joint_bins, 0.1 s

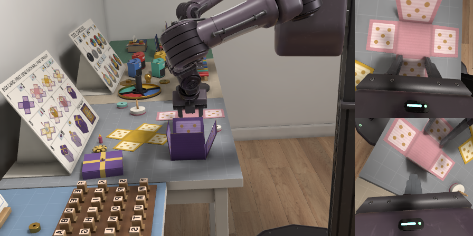R joints 92 48 -111 99 -58 13 -2, 461 -157 70, -8 32 -95, 59 78 21, 0. L joints 72 37 -106 106 -36 -14 73, 420 -13 17, 14 -50 -85, -97 -26 0, 56. Torso joints 742. Base. Camera 43 1320 568, 28 -88 -37, -96 -28 -6

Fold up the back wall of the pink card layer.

132 126 127 129 125 128 120 70 128 128 128 128 128 128 128 129 128 128 128 128
